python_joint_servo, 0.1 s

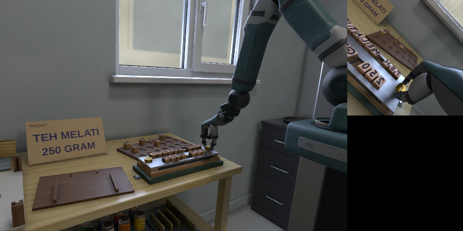R joints 88 32 137 -26 0, 93 -427 68, 0 1 -100, 4 -100 -1, 12, tips 16 28 125, 15 65 126, 7 44 70. Torso joints 626. Base. Camera 724 213 365, -56 -80 -20, -82 56 5
arm.servo_j([1.528, 0.558, 2.390, -0.446, -0.001])
arm.gripper.move(0.012)
arm.move_thumb(0.016, 0.028, 0.125)
arm.move_index(0.015, 0.065, 0.126)
arm.move_middle(0.007, 0.044, 0.070)
torso.move(0.626)
base.move(0.000, 0.000, 0.000)

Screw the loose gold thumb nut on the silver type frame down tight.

arm.servo_j([1.528, 0.557, 2.390, -0.444, 0.000])
arm.gripper.move(0.018)
arm.move_thumb(0.017, 0.023, 0.125)
arm.move_index(0.014, 0.070, 0.126)
